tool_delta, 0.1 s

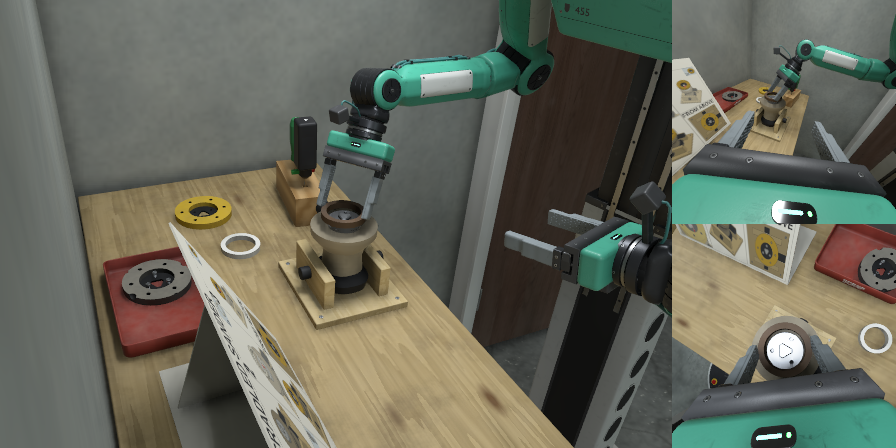R 38 533 933, -23 87 -44, -89 0 46, 76. L 283 417 687, -62 17 77, 78 0 63, 85. Base. Camera 710, 2 52 85, 100 -4 0

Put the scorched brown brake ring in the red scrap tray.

R524515496501500499491 L500500500500500500500 B500500500
